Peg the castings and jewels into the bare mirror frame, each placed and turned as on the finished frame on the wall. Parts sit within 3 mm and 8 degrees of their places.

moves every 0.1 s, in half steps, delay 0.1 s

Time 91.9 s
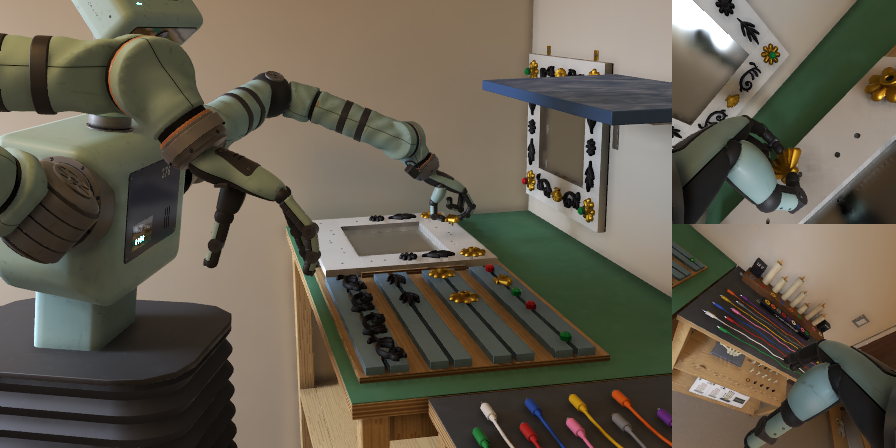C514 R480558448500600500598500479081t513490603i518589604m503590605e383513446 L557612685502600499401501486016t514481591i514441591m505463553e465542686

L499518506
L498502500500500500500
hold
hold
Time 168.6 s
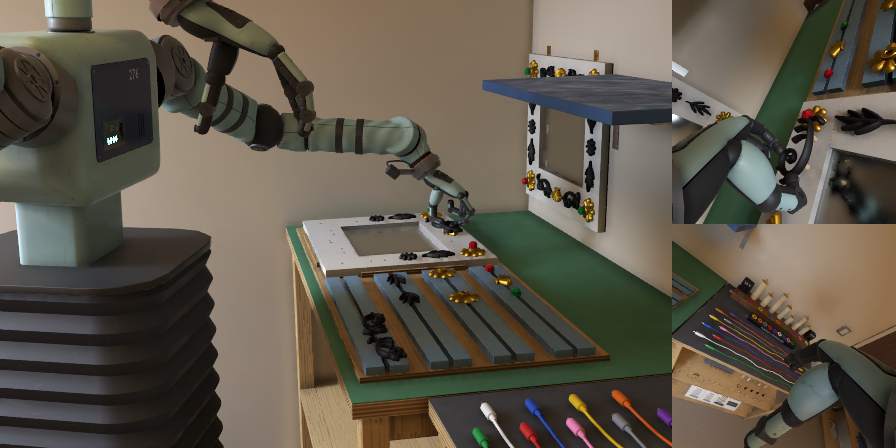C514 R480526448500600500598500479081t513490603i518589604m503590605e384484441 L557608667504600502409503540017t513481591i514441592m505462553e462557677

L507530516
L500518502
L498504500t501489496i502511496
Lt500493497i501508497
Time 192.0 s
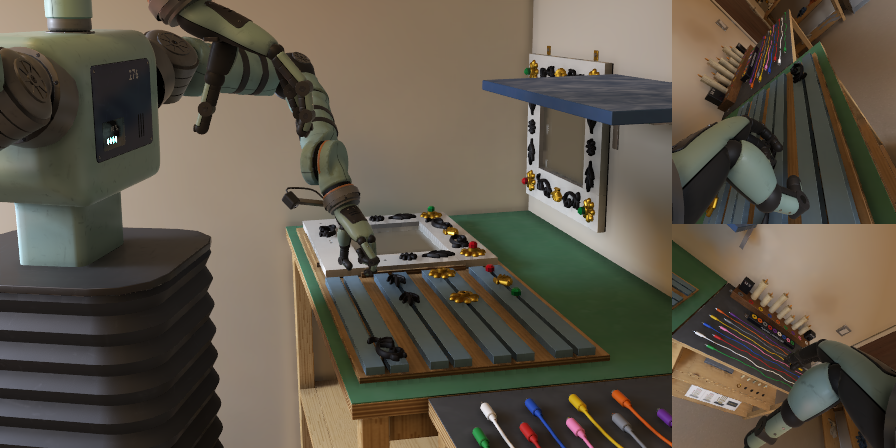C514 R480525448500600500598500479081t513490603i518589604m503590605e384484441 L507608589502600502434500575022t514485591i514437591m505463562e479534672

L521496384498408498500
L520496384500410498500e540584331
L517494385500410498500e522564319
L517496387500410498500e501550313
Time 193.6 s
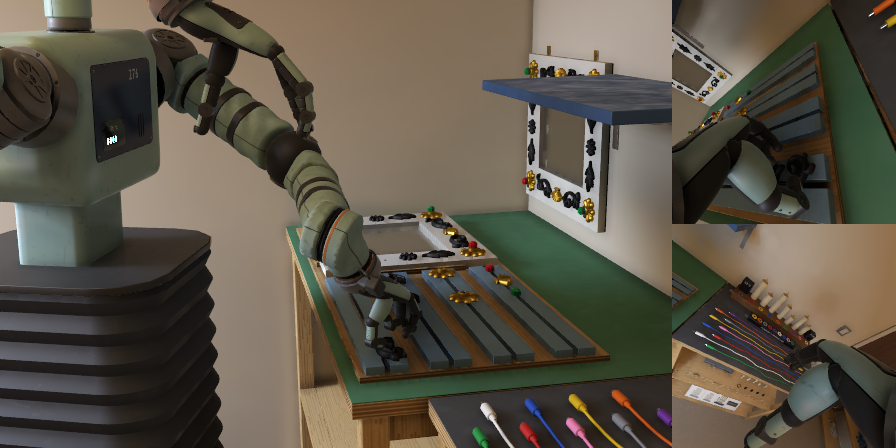C514 R480526447500600500598500479081t513490603i518589604m503590605e384483442 L517615530501600501426501433022t514485591i514437591m505463562e481558585

L497514504e498494491
L499512504e498494491
L497510504e498494491
Le499498494
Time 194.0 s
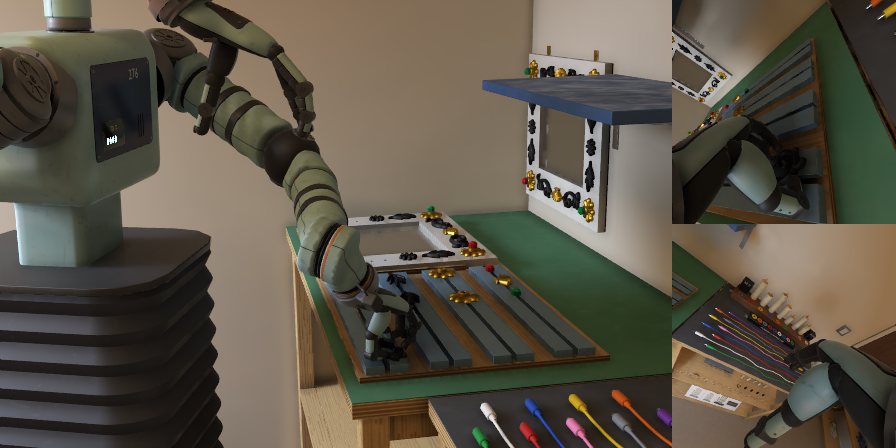C514 R480526447500600500598500479081t513490603i518589604m503590605e384483442 L517620530502600502426503433022t514484590i514437591m505463562e481556583

hold
Lt500496501i500505500
hold
hold
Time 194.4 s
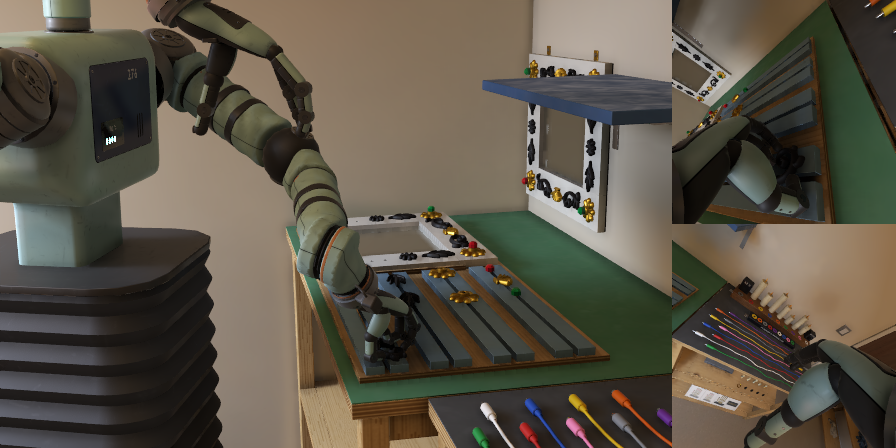C514 R480526447500600500598500479081t513490603i518589604m503590605e384483441 L516620529502600502426502433020t514484589i514438591m505463562e481556583

L499502504i500499500
Lt500499500i500503499
Lt500495499i501507498m500500498
Lt501490498i502512496m500500497
hold
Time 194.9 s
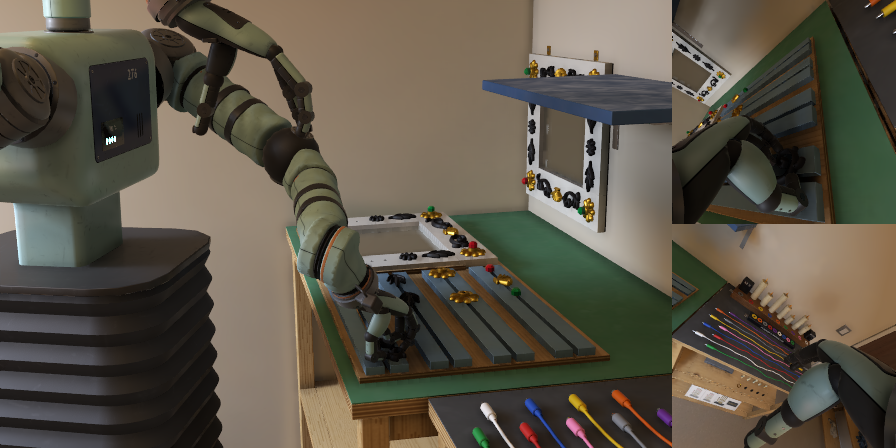C514 R480526447500600500598500479081t513490603i518589604m503590605e384483441 L516620529502600502426503433018t514482590i514439591m505463561e481556583

L499502504500498502500t501489498i502512496m500500497
L501500504495496505500
L501498504494498507500m500500497e511490506
L501496504t501488497
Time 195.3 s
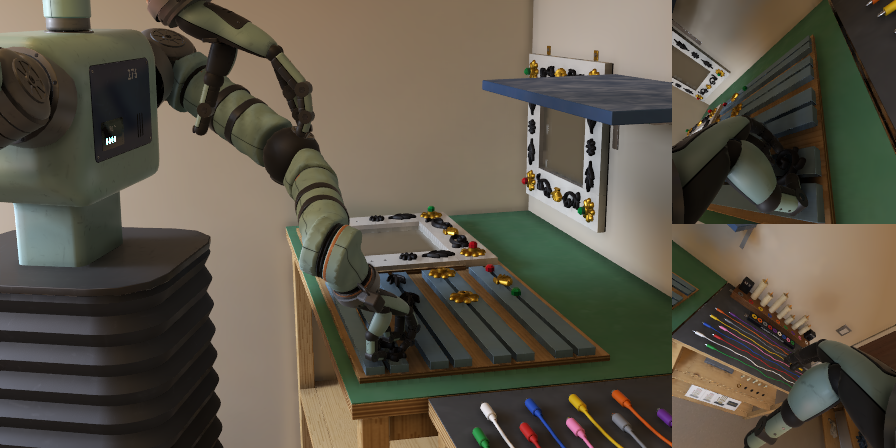C514 R480526447500600500598500479081t513490603i518589604m503590605e384483441 L517620530500600500427500432018t514482590i514439591m505463558e481556583

L499494504e506486499
L499492504t501488496m500500498e505484497
L497490504e503488496
L497490504t501487496i502512496m500500498
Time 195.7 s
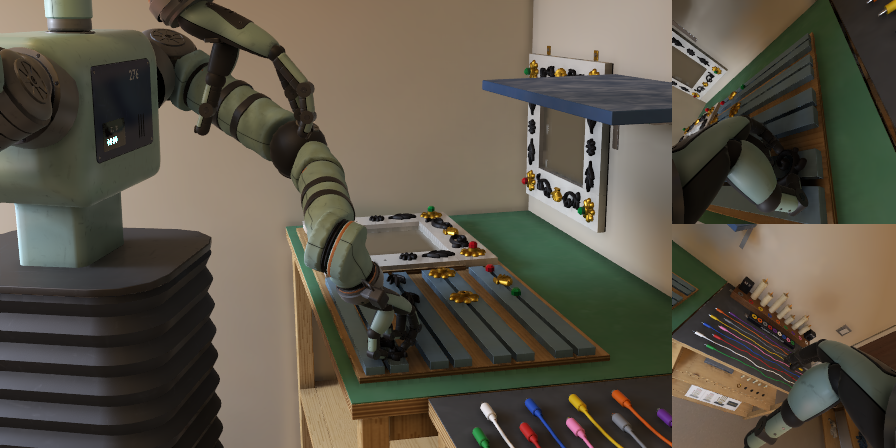C514 R480526447500600500598500479081t513490603i518589604m503590605e384483442 L517619530498600499427498432018t514482591i514440591m505463556e484553584

L498492502498498500500
L498494502
L498496502500500500500t501487495m500499499
hold
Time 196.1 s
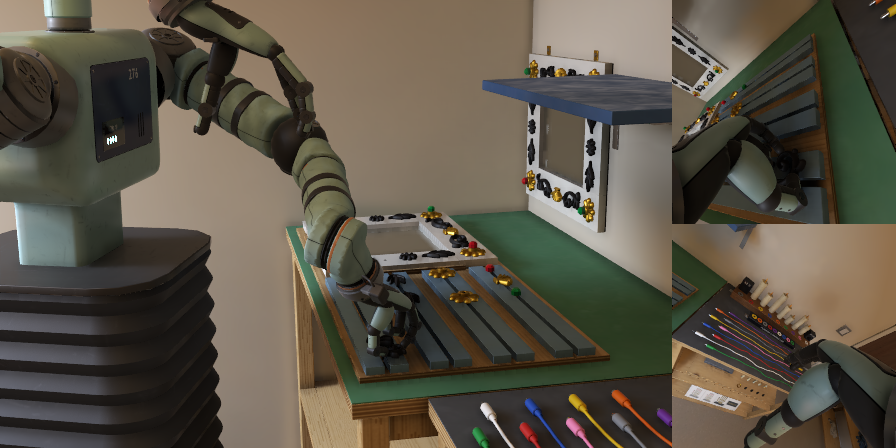C514 R480526447500600500598500479081t513490603i518589604m503590605e384483442 L517618530498600498428498431017t513482591i514440592m505463554e484552584

hold
hold
L497496504
L497496505
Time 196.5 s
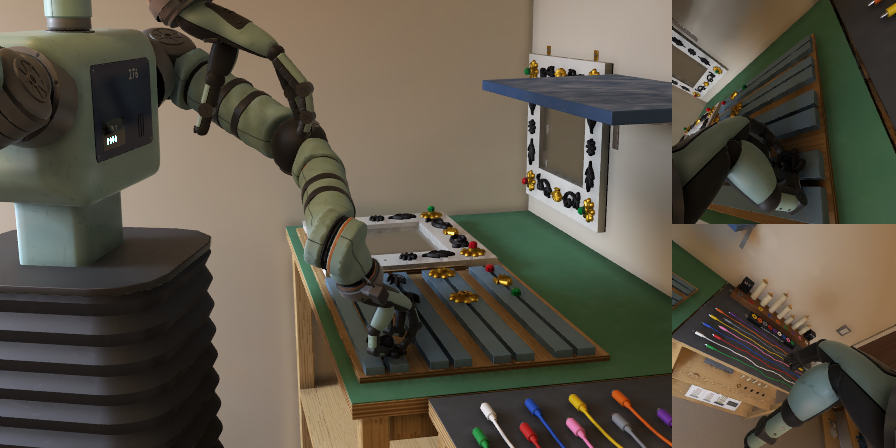C514 R480526447500600500598500479081t513490603i518589604m503590605e384483442 L517618530498600499427498431018t513481591i514440592m505462553e484552584

hold
hold
hold
L498498502500502498500
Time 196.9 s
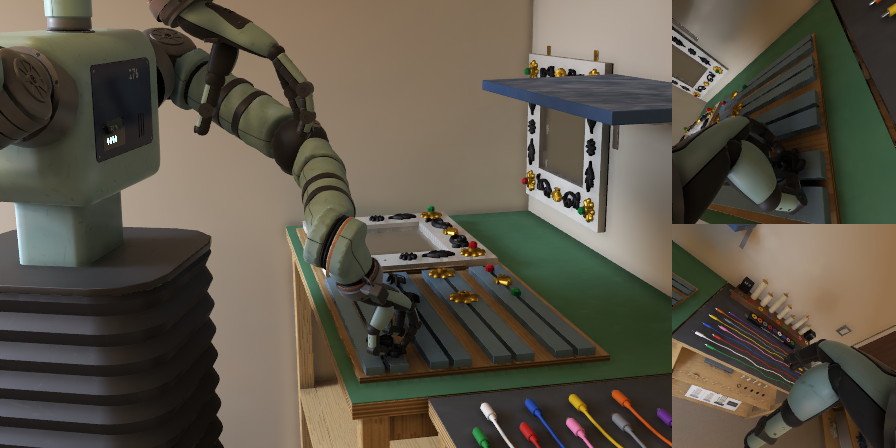C514 R480526447500600500598500479081t513490603i518589604m503590605e384483442 L517618530498600499427498431018t514481591i514440592m505462553e484552584

L496502501503504496500e500496492
L496506501498502502500e501496496
L498506502493500507500t502491497i501510496
Lt500497500i500504499
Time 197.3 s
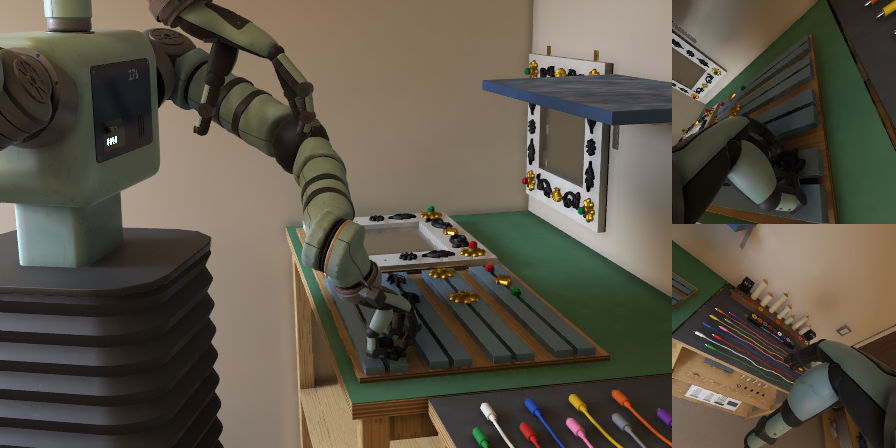C514 R480526447500600500598500479081t513490603i518589604m503590605e384483442 L517619530497600497426496432017t514481591i514440592m505462553e485551585

Lt500501500i501500500
Lt500502500i500499500
Lt499503500i500498500
Lt499503500i499497500
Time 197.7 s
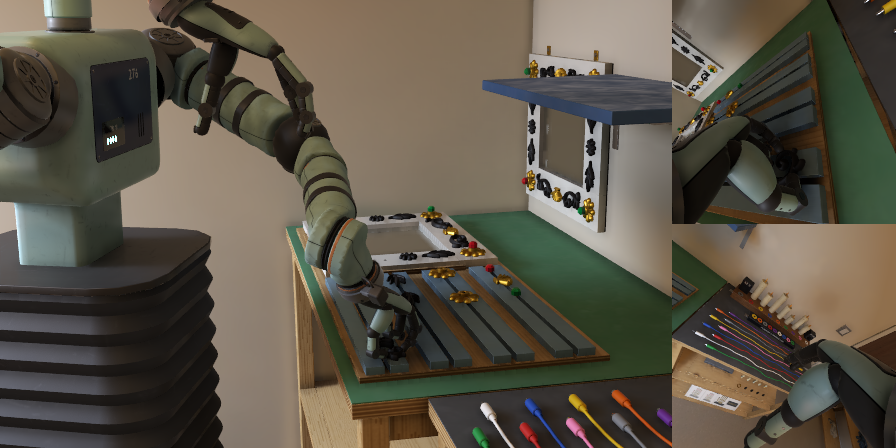C514 R480526447500600500598500479081t513490603i518589604m503590605e384483442 L517619530497600497426495432020t514483591i515439591m505462553e485552585

L497500504t499504500i499494500m500500501
Lt500503500m500501504
Li499495501m500501506
Li499499500m500501506
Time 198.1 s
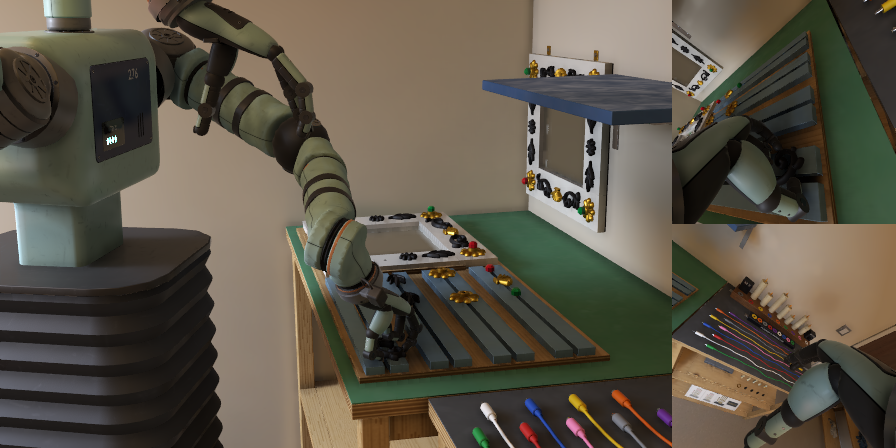C514 R480526447500600500598500479081t513490603i518589604m503590605e384483442 L516620530496600497426495432025t513486591i514433592m505463557e485552585

Lm500500505
L498492502503500496500i500501500
L498484502507500493500t500498500i500503500m500500502
L498480502i500502500
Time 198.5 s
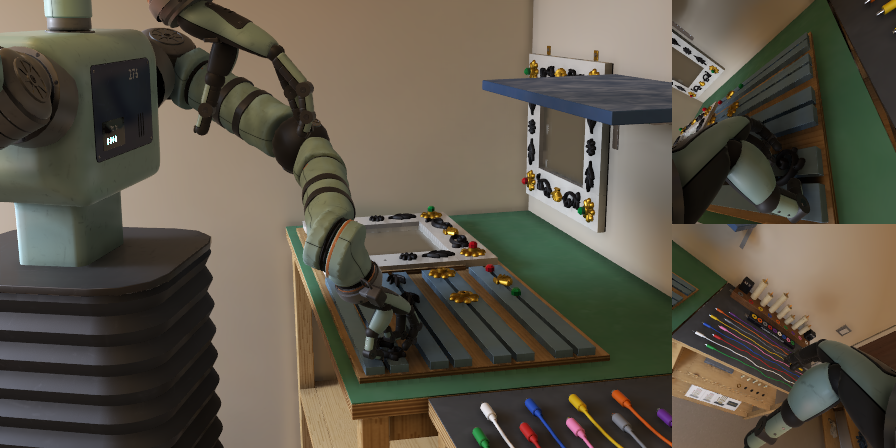C514 R480526447500600500598500479081t513490603i518589604m503590605e384483442 L516619530498600498426497432026t513487591i513434592m505463562e485552584

L498478502t501494499i501505499m500500499e500506502
L498480502t500501500i500501500m500500501e493524507
L499484504t500497499i500505499m500500499e486532507
L499490506500500498500t500502500i500499500m500500501e489520502
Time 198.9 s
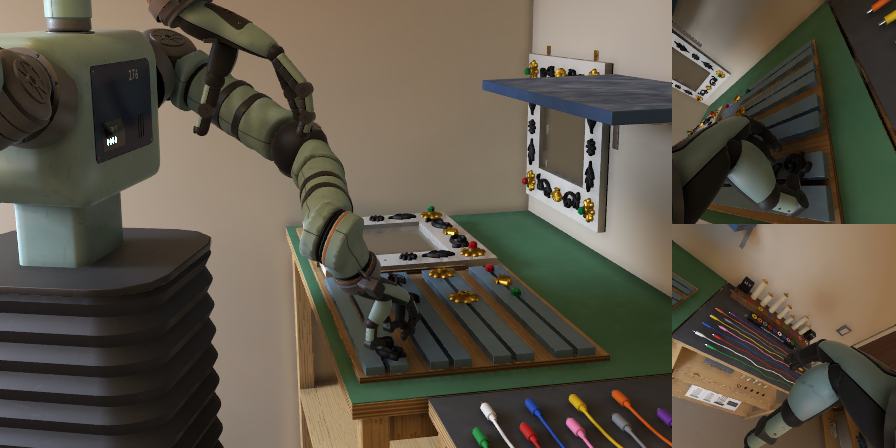C514 R480526447500600500598500479081t513490603i518589604m503590605e384483442 L517615530499600500426499432021t513484590i514438591m505464562e483555585

Lt500499500i500503500m500500499
L498496502t500501501i499498501m500500501
Li500499500
Lt500501500i500498500
hold
